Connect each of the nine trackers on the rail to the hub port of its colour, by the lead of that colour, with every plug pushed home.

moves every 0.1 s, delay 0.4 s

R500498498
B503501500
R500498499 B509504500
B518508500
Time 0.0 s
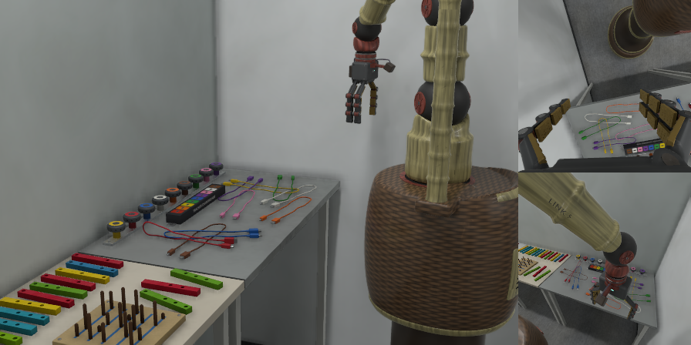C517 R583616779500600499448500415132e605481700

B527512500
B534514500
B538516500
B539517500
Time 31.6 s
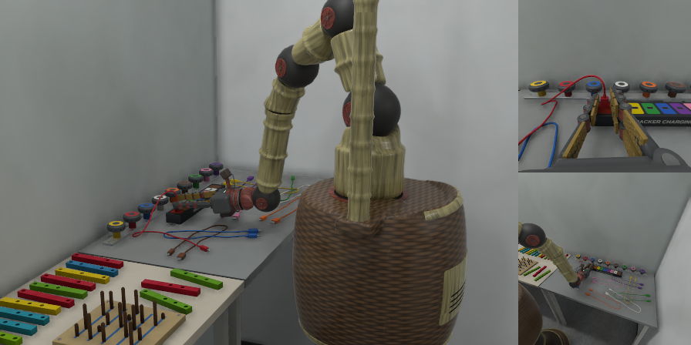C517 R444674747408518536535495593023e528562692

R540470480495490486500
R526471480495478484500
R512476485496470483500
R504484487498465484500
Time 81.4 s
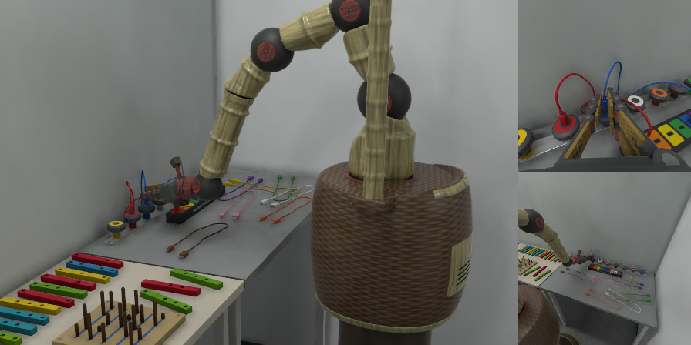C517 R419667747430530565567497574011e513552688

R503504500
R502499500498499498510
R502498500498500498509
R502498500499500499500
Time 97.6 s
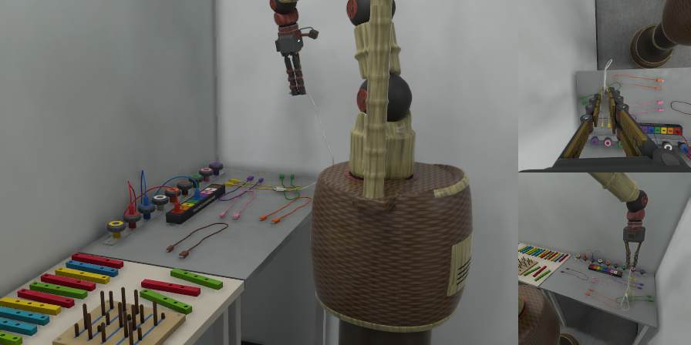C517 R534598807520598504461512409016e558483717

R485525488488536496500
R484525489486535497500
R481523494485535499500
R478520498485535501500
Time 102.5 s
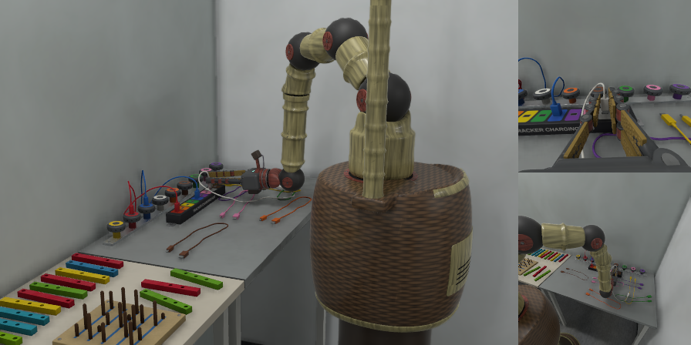C517 R464672803408512537537499593016e538560758

R501502498499500500490
hold
R501501498500500499500
hold
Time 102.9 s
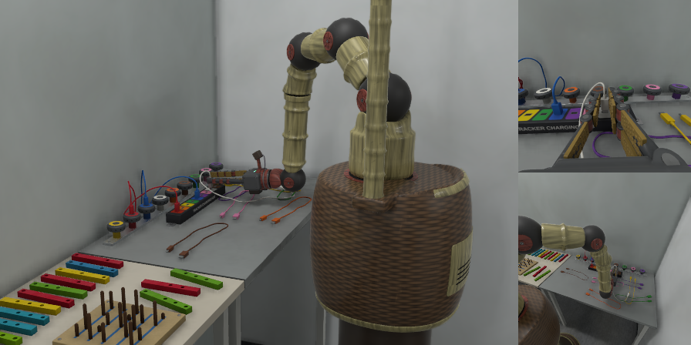C517 R465672802408512537537499593016e538560759

hold
hold
R502503498
R502505498
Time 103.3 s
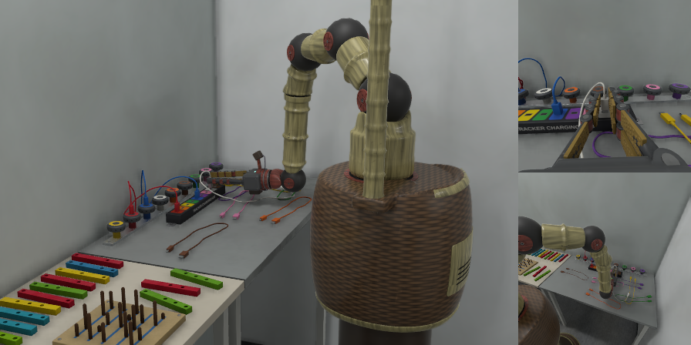C517 R465672802408511536537499593016e538561759

R502507497
R502510497
R502511497
R502513497
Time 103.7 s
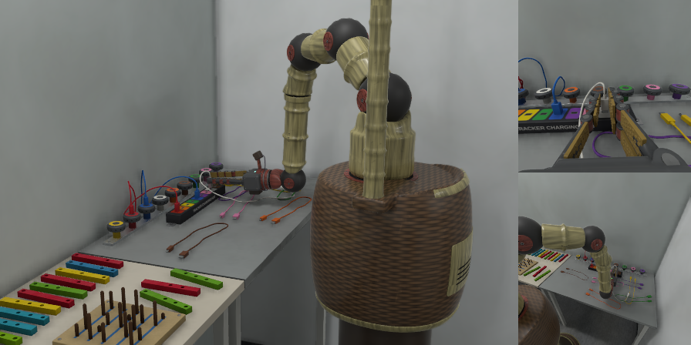C517 R465672802407511536536499593016e538561759

R502513497
hold
hold
R501504498
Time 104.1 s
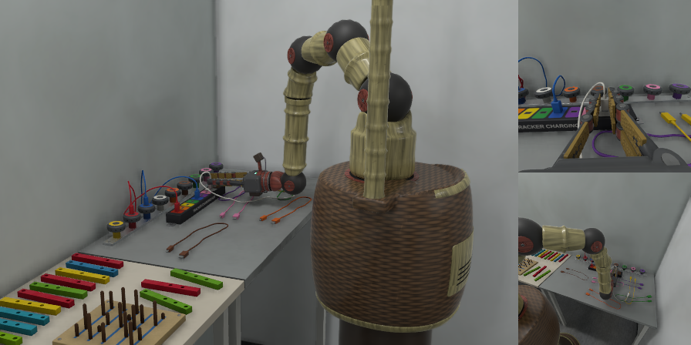C517 R465673802407510536536499593016e538563759

R501499498498501497510
R501498499498501497507
hold
R501498498
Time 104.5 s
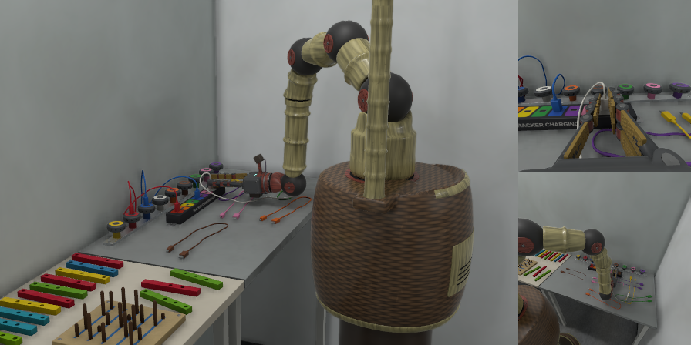C517 R465674802407509536536498593016e538565759

hold
R500497498500500500500
R502498498
R509496495
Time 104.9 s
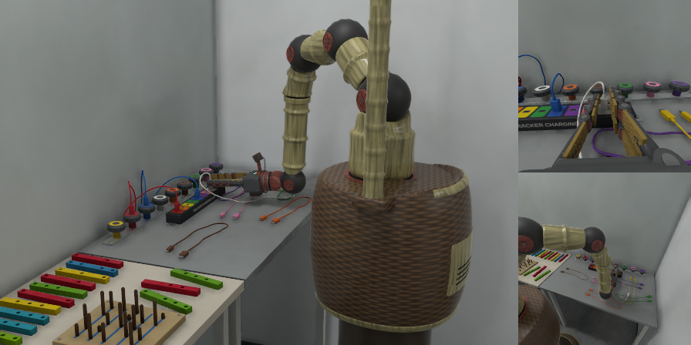C517 R465674803408512537537499593024e538562759

R519494491
R533488486
R544483483500499500500
R550477485500496500500
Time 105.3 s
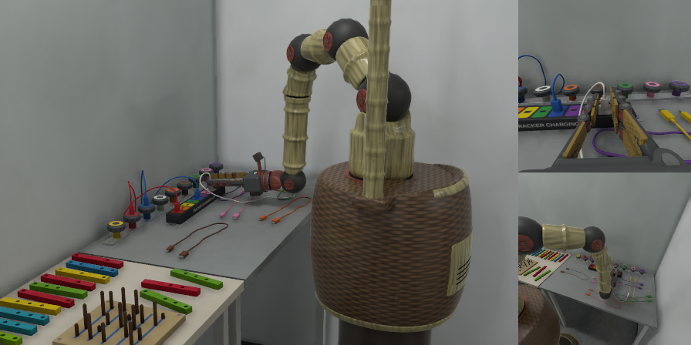C517 R466673802408513537537499593023e538561759

R549473491500492499506
R542475502499486496500
R534480510497482491500
R527485515497481486500
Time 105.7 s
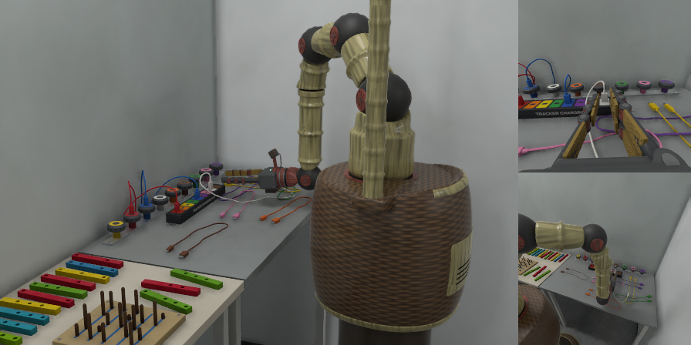C517 R481669796408513536536499593023e547556760

R523487515498480482500
R520489515499480479500
R518490517501481478500
R517490519502481478500
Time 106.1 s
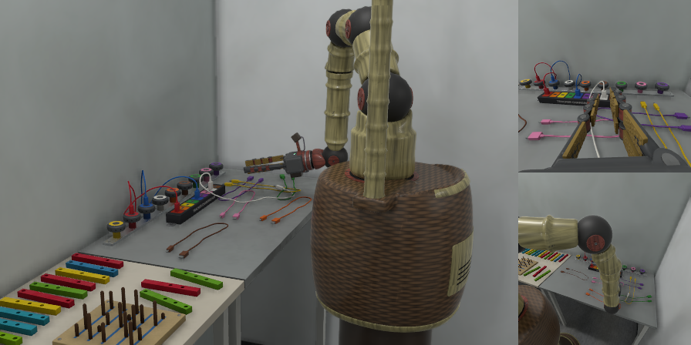C517 R497660798404522517518500598024e566544762

R516491520503480477500
R515492521505479477500
R514492522508479476500
R513493522510479476500
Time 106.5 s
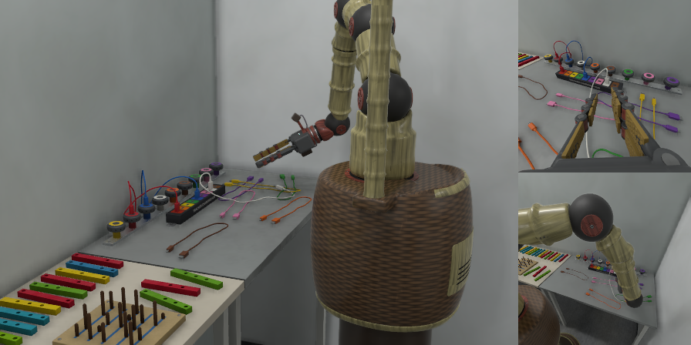C517 R505656805413548491490499599029e571531760

R513493523512478476500
R513495524514476476500
R512495525517475477500
R511497525519475478500
